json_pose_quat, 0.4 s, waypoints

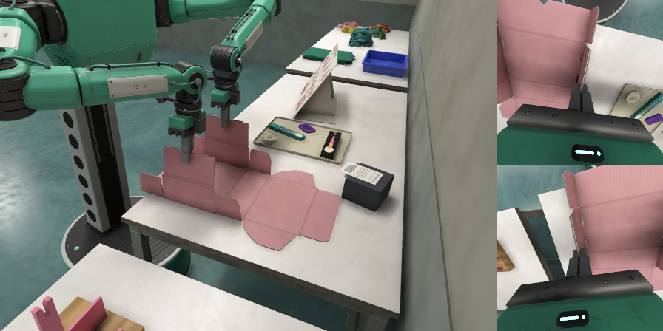R 566 -145 957, 4 -13 -99, -22 97 -14, 2. L 514 86 958, 0 2 -100, -23 97 2, 2. Base. Camera 1130 -715 1422, -46 72 -52, 82 57 5
{"right": {"position": [0.566, -0.145, 0.957], "rotation": [0.013, -0.110, 0.992, -0.068], "gripper": 0.002}, "left": {"position": [0.514, 0.086, 0.958], "rotation": [0.001, 0.114, -0.993, -0.011], "gripper": 0.002}, "base": [0.000, 0.000, 0.000]}

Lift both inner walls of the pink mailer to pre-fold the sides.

{"right": {"position": [0.572, -0.173, 0.955], "rotation": [0.001, -0.108, 0.993, 0.039], "gripper": 0.000}, "left": {"position": [0.510, 0.104, 0.956], "rotation": [-0.003, 0.116, -0.993, 0.035], "gripper": 0.000}}
